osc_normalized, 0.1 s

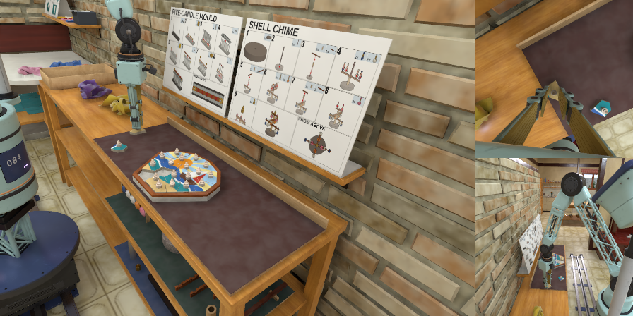R 517 204 56, -1 0 -100, 17 -99 0, 28. Base. Camera 975 -872 522, -4 88 -48, 99 8 7

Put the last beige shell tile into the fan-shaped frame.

[0.000, 0.003, -0.019, 0.000, 0.000, 0.000, 0.68, 0.000, 0.000, 0.000]
